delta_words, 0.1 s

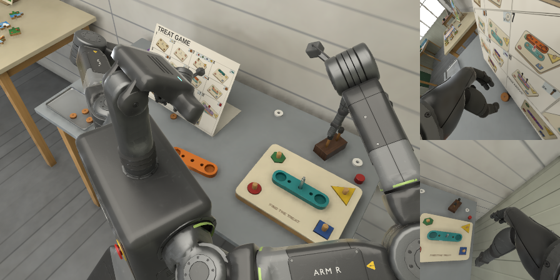R 321 551 531, 0 100 0, 85 0 52, 96, tips 15 -12 123, 21 106 124, 4 106 125, -13 107 122, -28 104 102. L -146 933 981, 1 100 0, 67 -1 -74, 39, tips 15 -20 124, 24 -74 125, 6 -74 125, -10 -40 66, -21 -39 60. Base. Camera 1010, 1 76 65, 100 -1 0

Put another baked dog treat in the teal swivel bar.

R right 0 L right 2 down 10 away 1 close 1t500500500i500500500m500500500r500500499l501500499 B500500500
